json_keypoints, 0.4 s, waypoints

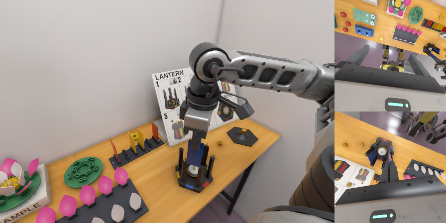R 287 -297 190, 0 0 -100, -50 87 0, 2. L 400 140 469, 0 0 -100, 0 -100 0, 110. Base. Camera 109 -56 483, 65 -52 -55, -63 -78 0
{"right": {"points": [287.1, -296.4, 310.3, 292.6, -306.0, 190.3, 281.7, -287.2, 190.3]}, "left": {"points": [400.0, 140.4, 589.4, 400.1, 75.2, 469.5, 400.1, 205.2, 469.3]}, "base": [0.0, 0.0, 0.000]}

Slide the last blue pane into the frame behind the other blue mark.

{"right": {"points": [287.3, -296.3, 278.5, 292.5, -305.2, 158.5, 282.5, -287.8, 158.5]}, "base": [-0.1, 0.0, 0.000]}
